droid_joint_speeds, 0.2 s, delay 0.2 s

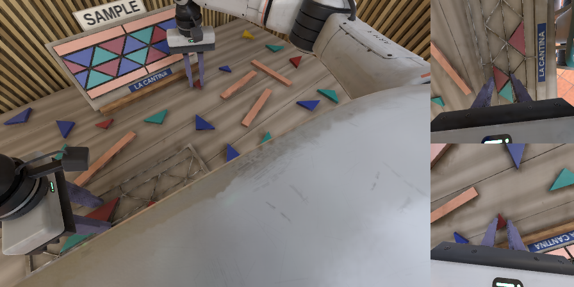R joints 85 30 -83 63 84 -93 -126, 590 -236 872, -1 0 -100, 37 93 0, 26. L joints 108 43 -107 135 -84 78 2, 303 147 889, 0 0 -100, -100 -5 0, 48. Torso joints 316. Base. Camera 128 -35 1270, 44 -27 -86, -52 -86 0

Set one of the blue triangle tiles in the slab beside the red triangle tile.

[0.15, 0.35, 0.00, 1.13, 0.22, -0.16, 2.00, 0.87, -0.02, -0.02, 0.12, -0.72, 0.16, 0.21, -1.61, 0.55, -0.008, 0.000, 0.000, 0.00]
